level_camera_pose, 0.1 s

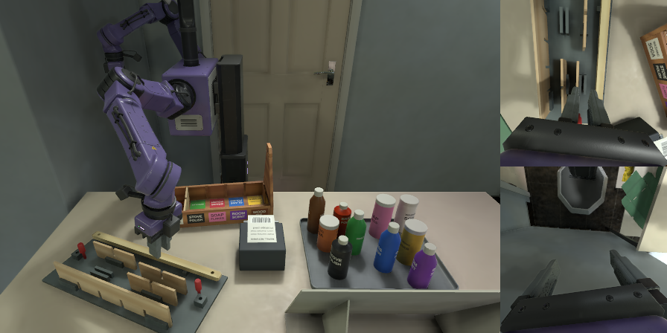R -530 346 1262, 0 100 0, 24 0 -97, 94. L -216 517 539, -16 98 11, 52 -1 86, 20. Base. Camera 640, 0 49 87, 100 1 0
R368587566500600500524500403094 L446629385484598511552499586020 B500500500

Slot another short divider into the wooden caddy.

L441632374486599506539500592020
